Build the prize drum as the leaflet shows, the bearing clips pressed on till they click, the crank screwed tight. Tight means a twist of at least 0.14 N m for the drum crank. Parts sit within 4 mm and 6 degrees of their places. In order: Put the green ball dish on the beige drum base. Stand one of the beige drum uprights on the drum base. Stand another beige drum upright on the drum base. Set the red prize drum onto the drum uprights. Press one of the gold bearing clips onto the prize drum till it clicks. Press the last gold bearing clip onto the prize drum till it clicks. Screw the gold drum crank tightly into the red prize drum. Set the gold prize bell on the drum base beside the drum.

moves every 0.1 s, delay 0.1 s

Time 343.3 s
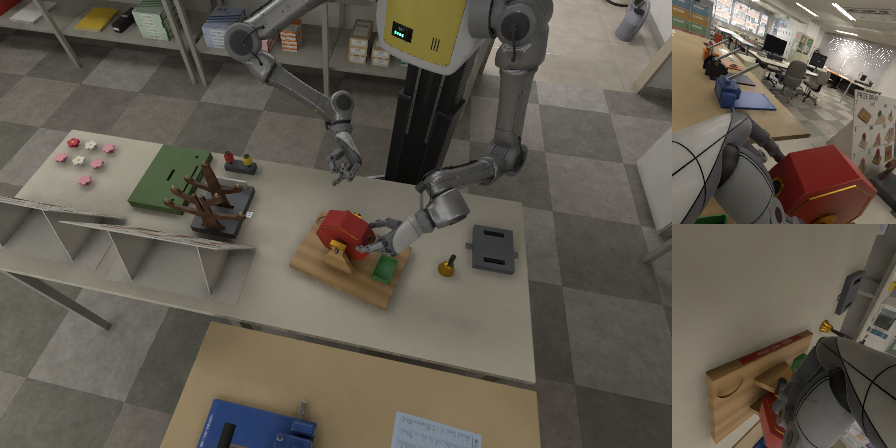C557 R497723436447541425583545466000t523548587i519552634m507547581r489543572e432655512 L521716380427558536545500589048t511493634i516405636m507452573r489456566e629709447

R478484512520524492500 L532479491493512488500m500500506
R478484512518525490500 L537480495489517483500r500500503
R477484512517525488500e490470500 L538486501487519481500
R476484513516525486500e488467505 L536493507485520481500
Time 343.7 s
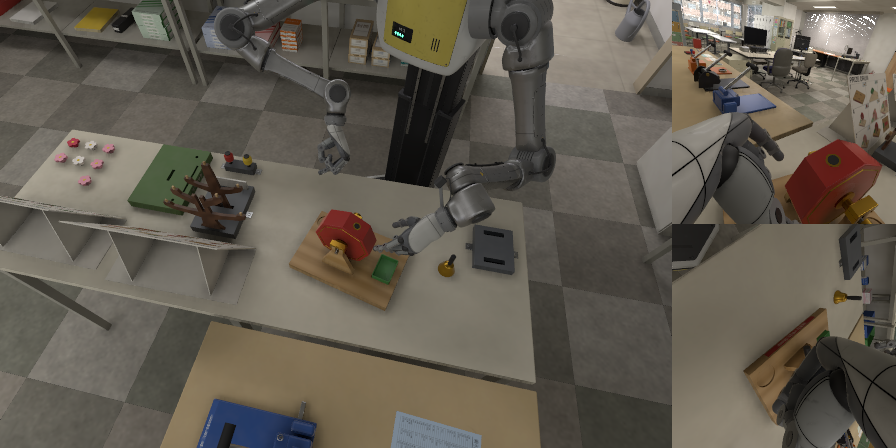C557 R487718442435565461575545451000t523548587i519552634m507547581r489543572e429646510 L535709377446575539560501580052t511496634i516403636m507452579r489456571e641700433

R476485515515525485500e488468511 L534498511483521482500
R476486516513525484500e487468518 L532501514482521482500m500501501
R476485516511524483500e488470524 L531503515481521484500
R475486516510524482500e488471530 L530504514480521486500
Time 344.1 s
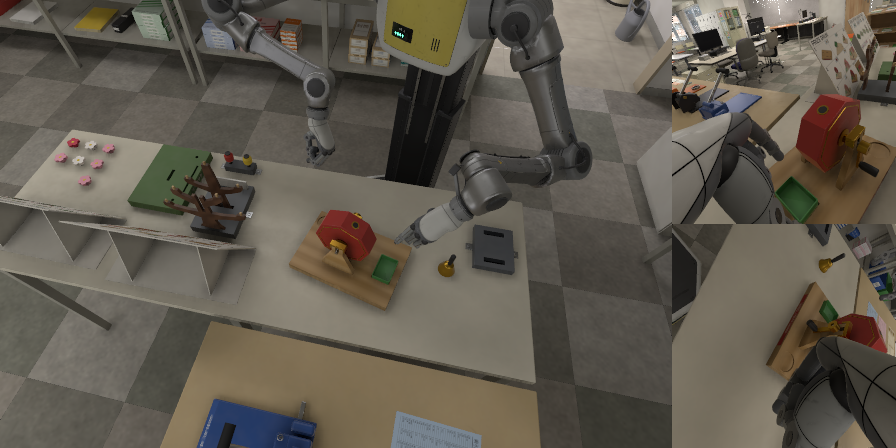C557 R477713450445584498564541435000t523548587i519552634m507547581r489543572e424632515 L551709380479594528581501559052t511496634i516403636m507453580r489456571e655688423

R475487516508524481500 L530504512479520487500
R475487516506524480500 L530504508478520489500
R474487516505524480500 L530505503477520491500
R473488516503524479500 L531506499477520492500e528482512
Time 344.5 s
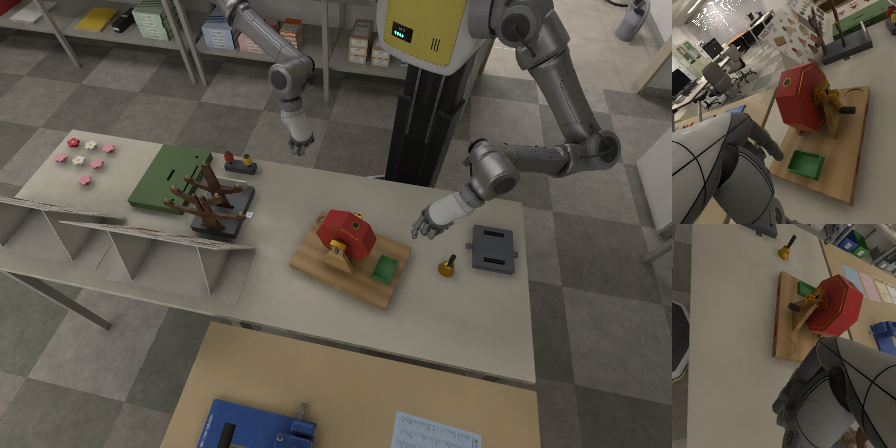C557 R468708458475594523549532419000t523548587i519552634m507547581r489543572e419621530 L565712383500600498595501532051t511496634i516403636m507453580r489456571e667678423

R473489516501524479500 L535507499477520494500e532480519
R471488517499523480500 L538510505477519496500e537480530
R471487519498523480500 L538515516478518498500e537484543
R470487521496524480500 L531520521482515499500
